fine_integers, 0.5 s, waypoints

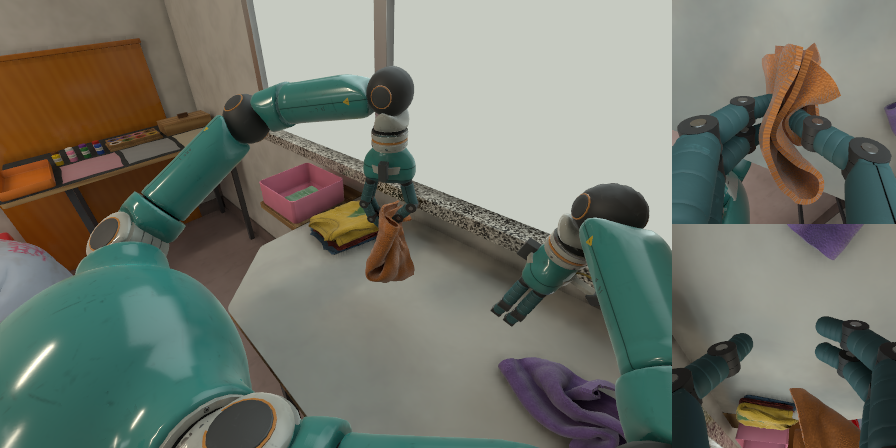R 581 -263 134, 7 33 -94, -99 -9 -10, 49, tips 0 -33 145, 12 32 146, -12 33 146. L 505 -38 235, 0 0 -100, 45 -89 0, 4, tips 0 10 144, 12 -11 146, -12 -11 145. Base. Camera 105 -405 598, 50 66 -56, 77 -64 -8
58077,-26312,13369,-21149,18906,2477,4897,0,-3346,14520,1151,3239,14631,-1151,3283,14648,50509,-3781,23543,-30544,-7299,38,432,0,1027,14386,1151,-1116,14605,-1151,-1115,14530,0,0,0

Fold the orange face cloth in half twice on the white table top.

58073,-26309,13363,-21146,18902,2479,4923,0,-3348,14524,1152,3248,14634,-1151,3265,14651,49426,-8501,21883,-31195,-3797,-34,49,0,79,13976,1152,-350,14297,-1151,-541,14298,1,-6,1
